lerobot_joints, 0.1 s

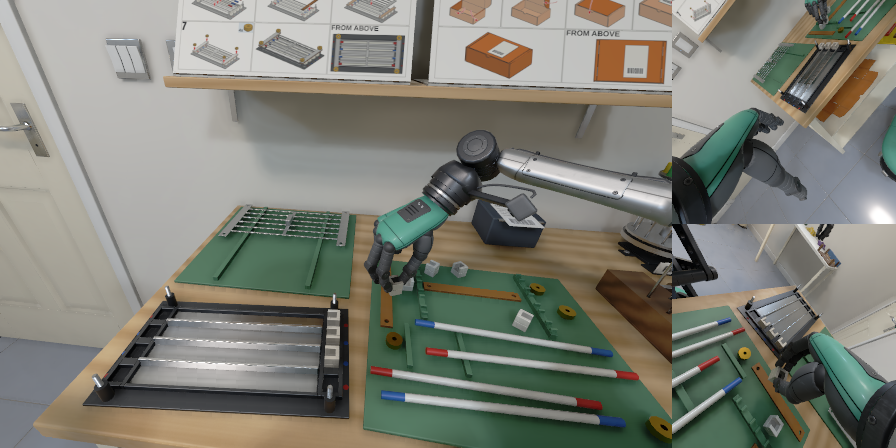R joints 118 48 -99 84 134 -74 -72, 555 -148 897, 3 4 -100, -20 98 3, 14, tips 15 33 124, 24 62 125, 6 62 125, -10 40 58, -21 40 53. L joints 111 125 -59 131 124 -83 -18, 305 386 1011, 0 1 -100, -86 50 1, 96, tips 15 12 123, 21 -106 124, 4 -106 125, -13 -107 122, -28 -104 102. Torso joints 137. Base. Head -6 14. Camera 217 -10 1197, 86 -10 -49, -10 -99 3
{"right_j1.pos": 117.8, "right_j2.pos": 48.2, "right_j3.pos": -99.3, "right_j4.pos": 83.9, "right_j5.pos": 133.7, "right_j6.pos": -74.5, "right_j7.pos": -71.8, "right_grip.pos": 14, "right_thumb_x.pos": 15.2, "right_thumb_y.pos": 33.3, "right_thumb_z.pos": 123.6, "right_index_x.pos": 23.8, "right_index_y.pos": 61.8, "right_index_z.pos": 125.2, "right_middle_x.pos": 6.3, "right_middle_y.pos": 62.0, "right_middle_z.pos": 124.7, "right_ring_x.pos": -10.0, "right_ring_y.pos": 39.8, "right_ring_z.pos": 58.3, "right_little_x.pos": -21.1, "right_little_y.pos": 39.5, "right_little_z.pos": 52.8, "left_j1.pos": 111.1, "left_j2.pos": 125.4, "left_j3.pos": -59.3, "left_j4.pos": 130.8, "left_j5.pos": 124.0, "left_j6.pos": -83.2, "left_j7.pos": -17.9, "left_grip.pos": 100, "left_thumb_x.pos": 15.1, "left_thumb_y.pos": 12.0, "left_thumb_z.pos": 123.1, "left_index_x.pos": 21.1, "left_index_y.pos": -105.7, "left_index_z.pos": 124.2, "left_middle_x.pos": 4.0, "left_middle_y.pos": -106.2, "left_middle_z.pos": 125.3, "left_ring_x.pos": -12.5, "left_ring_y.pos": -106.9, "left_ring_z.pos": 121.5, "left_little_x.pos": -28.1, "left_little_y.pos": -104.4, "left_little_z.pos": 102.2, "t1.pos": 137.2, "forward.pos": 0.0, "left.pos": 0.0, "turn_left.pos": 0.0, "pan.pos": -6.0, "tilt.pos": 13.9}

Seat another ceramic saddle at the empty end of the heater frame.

{"right_j1.pos": 117.2, "right_j2.pos": 43.3, "right_j3.pos": -98.8, "right_j4.pos": 86.2, "right_j5.pos": 132.2, "right_j6.pos": -66.8, "right_j7.pos": -65.1, "right_grip.pos": 0, "right_thumb_x.pos": 16.1, "right_thumb_y.pos": 40.4, "right_thumb_z.pos": 121.8, "right_index_x.pos": 23.3, "right_index_y.pos": 58.0, "right_index_z.pos": 124.3, "right_middle_x.pos": 6.1, "right_middle_y.pos": 59.0, "right_middle_z.pos": 123.8, "right_ring_x.pos": -9.9, "right_ring_y.pos": 40.7, "right_ring_z.pos": 56.9, "right_little_x.pos": -20.9, "right_little_y.pos": 40.3, "right_little_z.pos": 51.4, "left_j1.pos": 111.1, "left_j2.pos": 125.4, "left_j3.pos": -59.6, "left_j4.pos": 130.9, "left_j5.pos": 123.9, "left_j6.pos": -83.1, "left_j7.pos": -18.0, "left_grip.pos": 100, "left_thumb_x.pos": 15.1, "left_thumb_y.pos": 12.0, "left_thumb_z.pos": 123.1, "left_index_x.pos": 21.1, "left_index_y.pos": -105.7, "left_index_z.pos": 124.2, "left_middle_x.pos": 4.0, "left_middle_y.pos": -106.2, "left_middle_z.pos": 125.3, "left_ring_x.pos": -12.5, "left_ring_y.pos": -106.9, "left_ring_z.pos": 121.5, "left_little_x.pos": -28.1, "left_little_y.pos": -104.4, "left_little_z.pos": 102.2, "t1.pos": 138.3, "forward.pos": 0.0, "left.pos": 0.0, "turn_left.pos": 0.0, "pan.pos": -6.0, "tilt.pos": 13.9}
